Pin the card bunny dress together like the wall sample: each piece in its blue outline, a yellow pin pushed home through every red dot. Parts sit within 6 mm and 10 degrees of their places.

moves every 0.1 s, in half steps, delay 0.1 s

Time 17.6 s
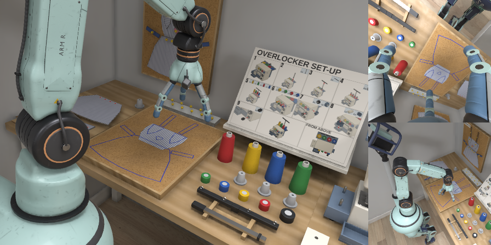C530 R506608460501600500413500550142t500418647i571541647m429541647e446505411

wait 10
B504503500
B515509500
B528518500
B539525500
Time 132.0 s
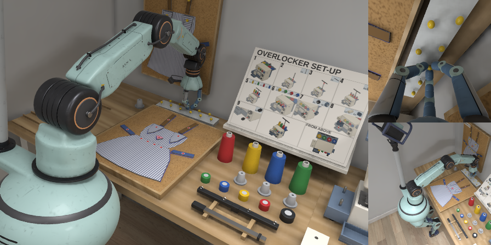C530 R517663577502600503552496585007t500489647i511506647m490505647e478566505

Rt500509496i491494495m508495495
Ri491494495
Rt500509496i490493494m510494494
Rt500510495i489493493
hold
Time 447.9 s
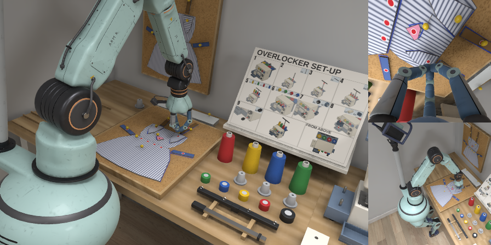C530 R506659517508599507551490585000t500494645i505504646m494504645e470524475

R500512500
R501514498496500502500
R500514497
R500514497498502503500
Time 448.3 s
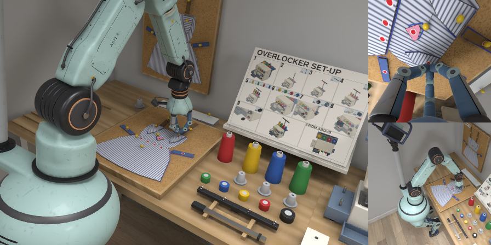C530 R506661517506600506552492585000t500494645i505504646m494504645e471526477

R500514497
R500512497498500503500
R498512499
hold
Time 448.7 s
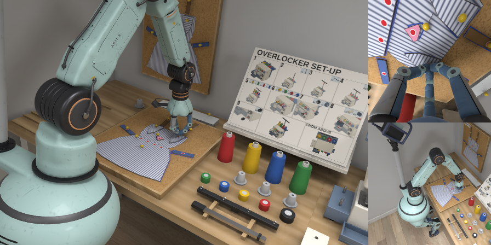C530 R507662517505600505552494585000t500493645i506504646m494504645e472527478

R500512497
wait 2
R498504499t500501500i497498499m503498499
R500492500500500500500t500499500i499500500m501500500
R504478505t500498500i502501500m498501500
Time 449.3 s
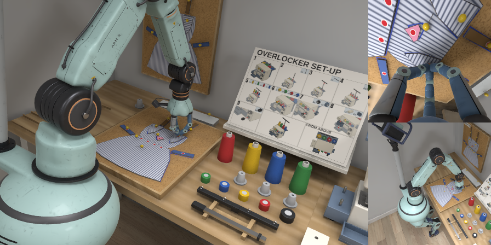C530 R507662517505600504552494585000t500493645i506504646m494504646e472527477

R511466516t500493500i507504500m494503500
R526468538t500491501i509505500m492505500
R542478560i508504501m493504501
R549492573t500495501m495503501
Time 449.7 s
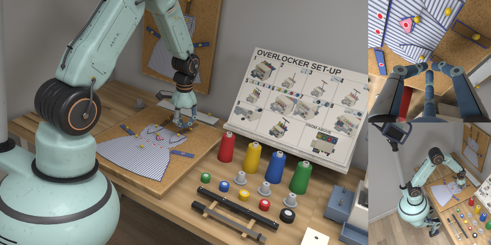C530 R512655525505600504552494585015t500484646i513508646m487508646e472527478

R553502579
R556506578502500501500i502500500
R557506580t500499500i501500500
R556504578
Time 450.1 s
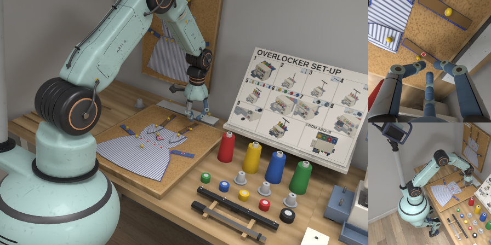C530 R524656542504600504552494585020t500482646i516509647m485509646e479539486

R555504580500500500500
R553506579
R549506573
R540504559503500500500
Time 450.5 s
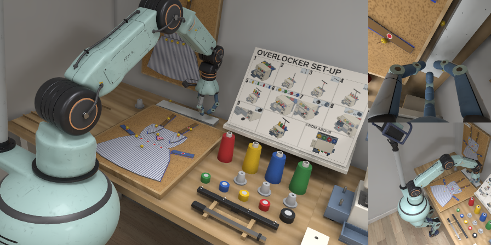C530 R535657559503600504552495585020t500482646i516509647m485509646e485555495

R528502539
R514500521
hold
R500500500
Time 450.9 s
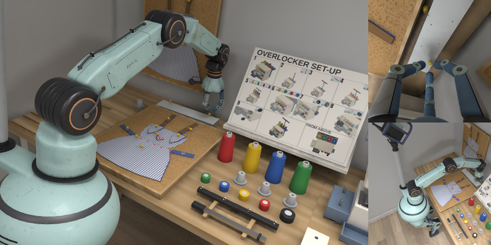C530 R539657564503600504552495585020t500482646i516509647m485509646e487562498

hold
hold
hold
R500512500
R500522500499498502500
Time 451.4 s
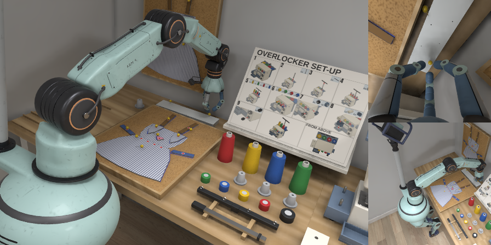C530 R539658564503600505552494585020t500482646i516509647m485509646e487562498

R500526503
R500524503
R500516500
hold
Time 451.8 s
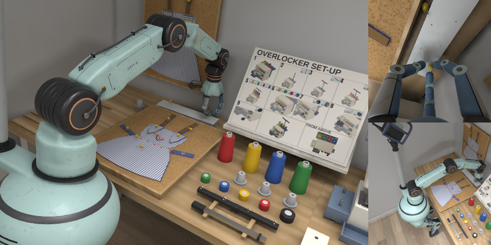C530 R539663564502600504552495586020t500482646i516509647m485509646e488566499

hold
hold
Rt500504500i496498500m504498500
hold
Ri496498500m504498500
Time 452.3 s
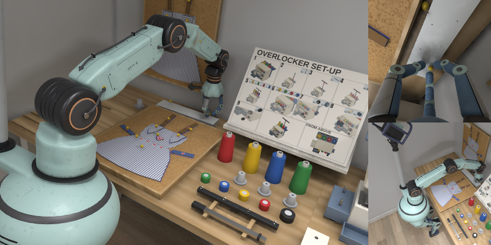C530 R539663564502600504552495586017t500483646i514508647m486508647e488566499

Rt500504501i495497500m504497500
Rt500504501m504497500
Rt500504500i495497500m504497500
Rt500506500i500500499m500501500
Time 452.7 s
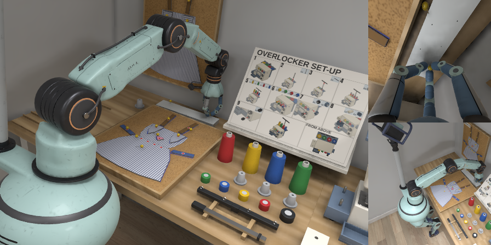C530 R539663564502600504552495585008t500488647i511506647m489505647e488566499

Rt500506499
Rt500501499i496499498m504499498
Rt500502498i491495496m509494496
Rt500503497i488493495m511492494
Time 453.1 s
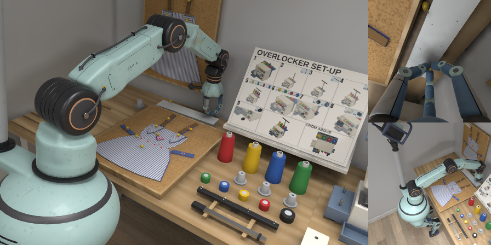C530 R539663564502600504552495586006t500491647i510506647m489506647e488566499

Ri490495495m510494495
Rt500505497i490497496m510496495
hold
hold
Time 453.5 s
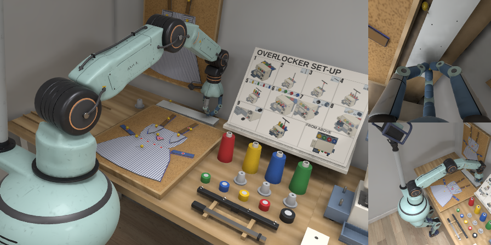C530 R539663564502600504552495585004t500491646i509504647m490504647e488566499

hold
Rt500502499i495499498m505498498
Rt500499500i500499500m500499500
Rt500498500i502501500m498501500
Rt500496500i504502500m497502500
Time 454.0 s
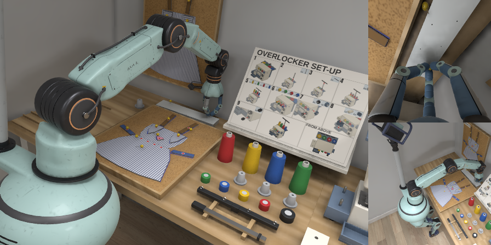C530 R539663564502600504552495585006t500490646i510504647m489504647e488566499

Rt500494500i505504499m496504499
Ri505504499
Ri502503500
Rm499501500
